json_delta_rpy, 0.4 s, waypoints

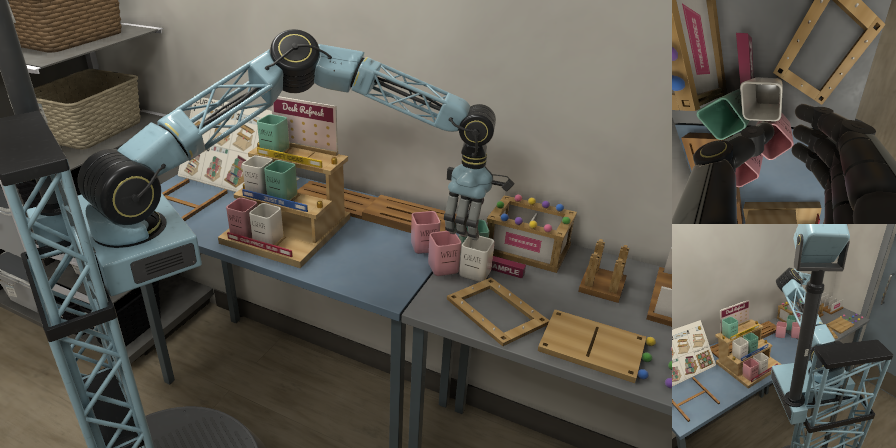R 843 -256 173, -2 0 -100, -89 -46 2, 25, tips 0 -26 176, 30 23 178, 0 23 178, -30 23 178. Base. Camera -137 -1249 1020, 43 74 -52, 85 -52 -3

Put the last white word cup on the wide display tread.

{"arm": {"position": {"x": 15.8, "y": -15.4, "z": -33.3}, "rotation": {"roll": 0.0, "pitch": -0.8, "yaw": 0.0}, "thumb": {"thumb_x": 0.0, "thumb_y": 0.0, "thumb_z": -0.1}, "index": {"index_x": 0.0, "index_y": 0.0, "index_z": -0.8}, "middle": {"middle_x": 0.0, "middle_y": -0.7, "middle_z": -0.2}, "ring": {"ring_x": 0.0, "ring_y": 0.1, "ring_z": 0.0}}, "base": {"forward": 0.0, "left": 0.1, "turn_left": 0.0}}
